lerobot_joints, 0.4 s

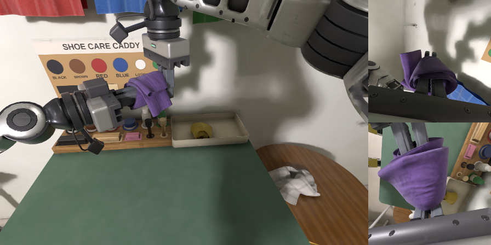R joints 109 8 -91 62 -74 100 -63, 511 -26 1077, 0 0 -100, 89 46 0, 6. L joints 79 53 -84 116 126 0 134, 488 19 1095, 46 -89 0, 88 46 6, 7. Torso joints 377. Base. Head -8 36. Camera 127 -12 1266, 80 -11 -59, -14 -99 0
{"right_j1.pos": 109.1, "right_j2.pos": 8.3, "right_j3.pos": -91.0, "right_j4.pos": 61.5, "right_j5.pos": -73.9, "right_j6.pos": 100.3, "right_j7.pos": -63.0, "right_grip.pos": 6, "left_j1.pos": 79.1, "left_j2.pos": 53.4, "left_j3.pos": -84.2, "left_j4.pos": 116.0, "left_j5.pos": 125.7, "left_j6.pos": 0.0, "left_j7.pos": 133.7, "left_grip.pos": 6, "t1.pos": 377.3, "forward.pos": 0.0, "left.pos": 0.0, "turn_left.pos": 0.0, "pan.pos": -8.1, "tilt.pos": 36.0}

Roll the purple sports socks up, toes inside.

{"right_j1.pos": 109.0, "right_j2.pos": 9.1, "right_j3.pos": -91.1, "right_j4.pos": 61.1, "right_j5.pos": -74.2, "right_j6.pos": 100.5, "right_j7.pos": -64.2, "right_grip.pos": 5, "left_j1.pos": 79.2, "left_j2.pos": 53.5, "left_j3.pos": -84.3, "left_j4.pos": 116.1, "left_j5.pos": 125.7, "left_j6.pos": 0.0, "left_j7.pos": 133.7, "left_grip.pos": 8, "t1.pos": 377.3, "forward.pos": 0.0, "left.pos": 0.0, "turn_left.pos": 0.0, "pan.pos": -8.1, "tilt.pos": 36.1}
